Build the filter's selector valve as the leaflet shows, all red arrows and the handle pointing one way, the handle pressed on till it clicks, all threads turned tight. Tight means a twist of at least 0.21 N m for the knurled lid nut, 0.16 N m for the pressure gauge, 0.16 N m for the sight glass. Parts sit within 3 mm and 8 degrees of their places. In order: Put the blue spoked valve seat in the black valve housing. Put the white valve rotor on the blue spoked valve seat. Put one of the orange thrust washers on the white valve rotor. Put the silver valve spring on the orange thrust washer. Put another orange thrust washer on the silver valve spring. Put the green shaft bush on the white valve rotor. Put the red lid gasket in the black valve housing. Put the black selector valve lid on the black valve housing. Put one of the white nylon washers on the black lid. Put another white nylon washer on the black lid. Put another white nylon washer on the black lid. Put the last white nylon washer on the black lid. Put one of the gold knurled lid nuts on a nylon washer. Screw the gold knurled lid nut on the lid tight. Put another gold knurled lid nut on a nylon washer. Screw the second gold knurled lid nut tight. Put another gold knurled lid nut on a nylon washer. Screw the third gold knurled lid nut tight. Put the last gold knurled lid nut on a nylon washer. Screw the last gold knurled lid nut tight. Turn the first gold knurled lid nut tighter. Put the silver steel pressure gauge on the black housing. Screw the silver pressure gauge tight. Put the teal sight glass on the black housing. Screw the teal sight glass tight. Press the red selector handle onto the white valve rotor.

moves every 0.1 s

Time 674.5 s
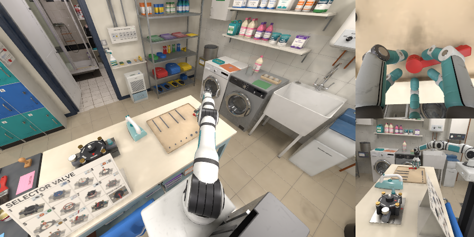C545 R554708462499600500539501592051t500466646i532490646m520528646r480527646l468490646e537615366 E467544

R499511498
hold
Rr499502501
Rr499503501
Rt500501500i499500500m499499500r500501501l501500500
Rt500504500i495502500m497496500r502498501l504501500
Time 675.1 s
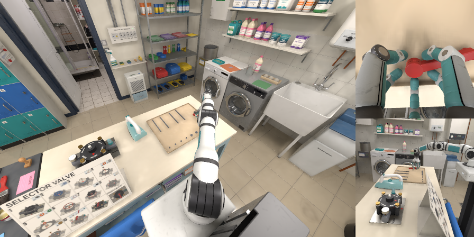C545 R554710463499600500539500592049t500467646i532490646m520527646r481525646l468490646e537617367 E467544

Rt500508500i492503500m495493500r504495501l507502500
Rt500510500i490503500m494491500r506493500l510503500
Rt500503499i495502498m497495498r504495498l505502498
Rt500512494i482506490m489485490r511485490l518506491
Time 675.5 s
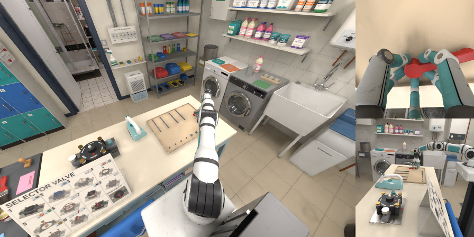C545 R554710462499600500539500592034t500475646i524491646m515521646r486520646l475492646e537617366 E467544

Rt500519488i471510480m482475480r517476481l528509481
Rt500525484i466512474m480471475r520472475l534511475
Ri469514476m483472477r519471475
Rt500519489i475512483m487478484r515476482l527509482
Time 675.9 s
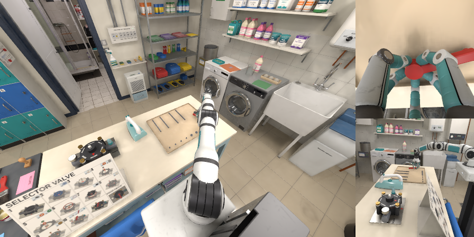C545 R554710462499600500539500592026t500478644i520491643m511518643r489517643l479493644e537617366 E467544

Rt500515491i479511487m489481488r512480486l523507486
Rr512479486
Rt500516491
R500497499
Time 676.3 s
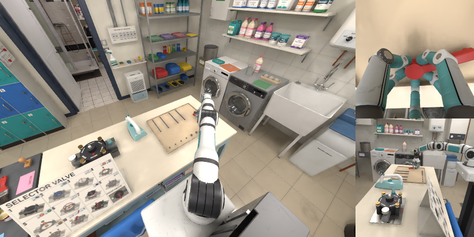C545 R554710462499600500539500592027t500478644i520491644m511518643r489518644l479493644e537617366 E467544

R500492499
R500486498i479512486m490480487r512478485
R500482498
R500484498
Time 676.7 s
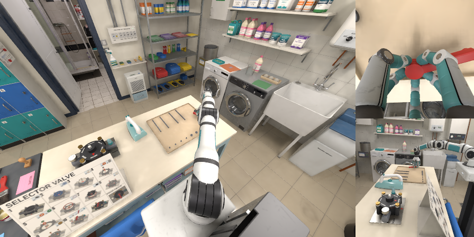C545 R554705463499600500539500592027t500478644i520491644m511518643r488518644l479493644e537613366 E467544

R500490498
hold
Ri479513486m490479487r511478485
hold
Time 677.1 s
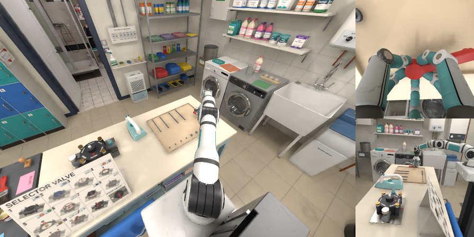C545 R555703462499600500539500592027t500478644i520491644m511518644r488518644l479493644e537612366 E467544

B500501500
B501509500
B503523501
Ri479514485m491479487r510477484 B504538501
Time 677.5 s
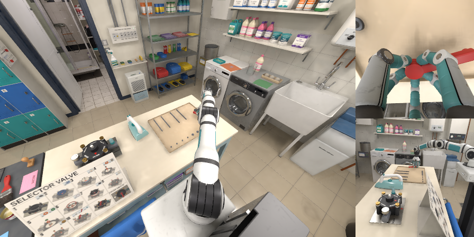C545 R553704462498600500539501592027t500478644i520491644m511518644r488517644l479493644e537612366 E466544

B505549502
R498497497 B506555502
B506554502
B505548502
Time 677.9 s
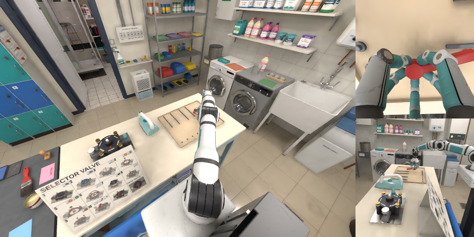C545 R555703463499600500539500592027t500478644i520492644m511518643r488517644l479493644e540611368 E467544

B504536501
Ri480514486m492479488l523507486 B503521501
hold
hold
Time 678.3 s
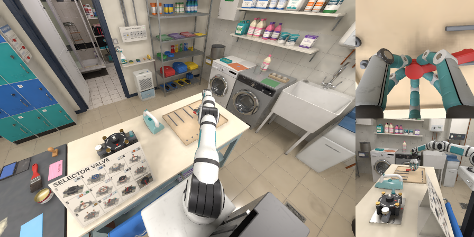C544 R555703463499600500539500592027t500478644i520492644m511518644r488517644l479493644e538612367 E467544

hold
hold
Ri480515485m493478487r510476484
hold
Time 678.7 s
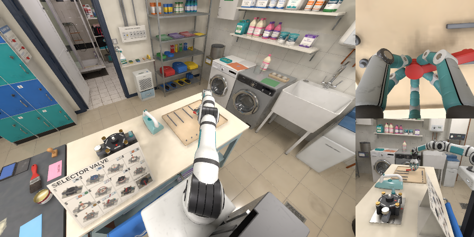C545 R554703462499600500539500592027t500478644i520492644m511518644r488517644l479493644e537612366 E467544

hold
hold
R499488498
R497476497500499500500
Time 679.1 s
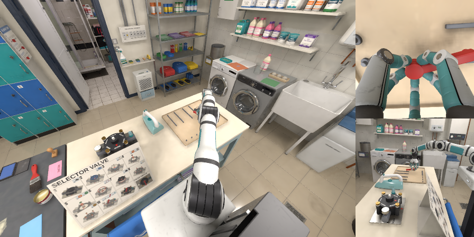C545 R554700462499600500539500592027t500478644i520492644m511518644r488517644l479493644e537611366 E467544

R491464495500496500500t499518490i478516484m493476486r511475482l525508484
R484459492500493500500t499516491i480516486m494478488r510476484l523507486
R475458488500490500500t499518490i478516484m493476486r511475482l525508484
R468463484500486500500t499516491i480516486m494478488r510476484l523507486
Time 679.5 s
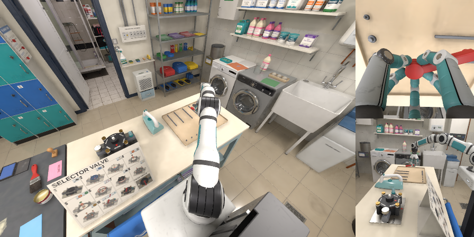C545 R546684459499600500528500596027t500478644i520492644m511518644r488517644l479493644e533594363 E467544

R465471483500483500500t499516491
R465478484500482499500t499519489i476517482m492474485r512473481l526508483
R465484484500482499500t499518489i477517483m493475486r511474482l525508484
R465487484500482500500t499516491i480516485m495477488r509476484l523507486
